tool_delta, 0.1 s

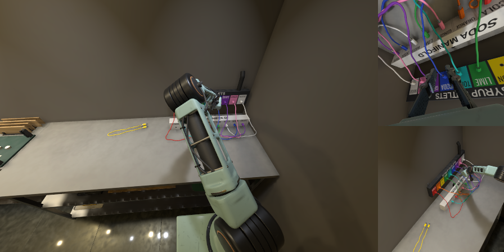R 196 559 773, 27 72 64, -96 14 25, 30. Base. Head -4 44. Camera 756, 0 69 72, 100 0 0

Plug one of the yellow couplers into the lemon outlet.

R531535475506501513500 B500500500 E501501
